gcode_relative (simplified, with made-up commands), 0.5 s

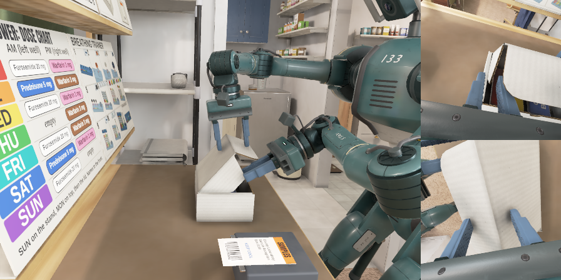R 469 -20 173, -16 -1 -99, 99 -1 -16, 62. L 446 90 129, 87 0 -50, 1 -100 2, 20. Base. Camera 596 795 387, -8 -97 -24, -100 7 3

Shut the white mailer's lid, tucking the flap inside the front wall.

T1 G91 G1 X-14.1 Y-2.2 Z-29.2 A-0.9 B-30.3 C0.7 S43.7
T2 G91 G1 X16.5 Y76.1 Z8.4 A3.8 B10.3 C18.5 S57.7
